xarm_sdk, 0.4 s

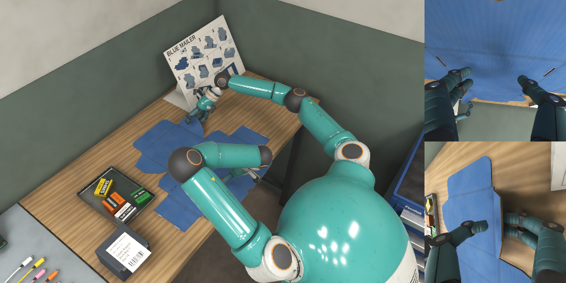R 732 -120 27, 27 56 -78, 8 -82 -56, 22, tips 0 -20 130, 12 19 131, -12 19 130. L 436 -12 38, 57 -1 -82, -7 100 -7, 80, tips 0 49 146, 12 -48 147, -12 -48 147. Base. Camera -80 635 1053, 47 -52 -72, -74 -67 0
right.set_servo_cartesian([732.1, -120.0, 27.1, -144.4, -15.5, -5.4])
right.set_gripper_position(147)
right.move_thumb(0.0, -19.8, 129.6)
right.move_index(11.5, 19.0, 130.8)
right.move_middle(-11.5, 19.2, 130.5)
left.set_servo_cartesian([436.4, -12.4, 38.4, -175.4, 34.6, -173.2])
left.set_gripper_position(538)
left.move_thumb(0.0, 48.9, 145.8)
left.move_index(11.5, -48.3, 146.9)
left.move_middle(-11.5, -47.8, 146.9)
base.move(0.0, 0.0, 0.0)

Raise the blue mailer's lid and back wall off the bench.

right.set_servo_cartesian([732.8, -122.0, 25.4, -140.1, -14.9, -6.5])
right.set_gripper_position(58)
right.move_thumb(0.0, -14.4, 129.5)
right.move_index(11.5, 10.7, 130.8)
right.move_middle(-11.5, 10.9, 130.5)
left.set_servo_cartesian([435.9, -14.8, 25.3, -175.4, 34.6, -173.2])
left.move_thumb(0.0, 49.2, 146.1)
left.move_index(11.5, -48.5, 146.8)
left.move_middle(-11.5, -48.1, 146.9)
